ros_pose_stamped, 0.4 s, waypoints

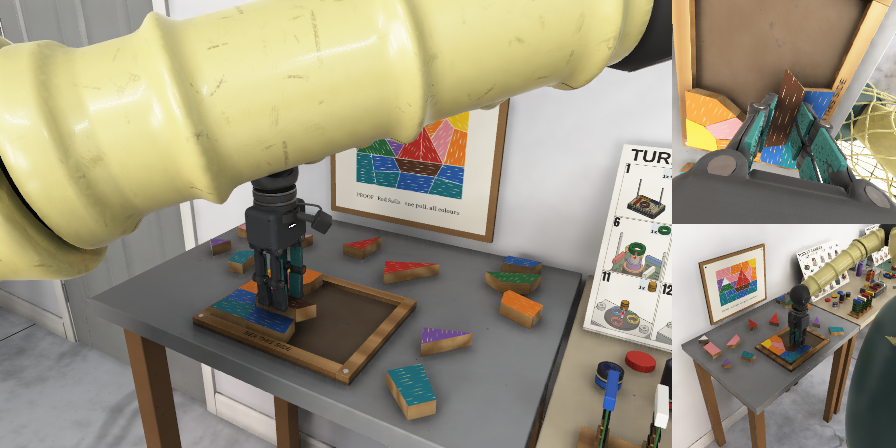R 560 -183 61, 1 0 -100, -100 5 -1, 29. Base. Camera 0 -597 455, 81 45 -38, 48 -87 -1
pose: {position: {x: 0.5600, y: -0.1833, z: 0.0610}, orientation: {x: -0.690, y: 0.724, z: -0.002, w: 0.005}}
gripper: {position: 0.0285}
base: {forward: 0.0000, left: 0.0000, turn_left: 0.000}

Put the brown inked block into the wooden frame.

pose: {position: {x: 0.5587, y: -0.1811, z: 0.0545}, orientation: {x: -0.690, y: 0.723, z: -0.002, w: 0.006}}
gripper: {position: 0.0228}
base: {forward: 0.0001, left: 0.0000, turn_left: 0.000}
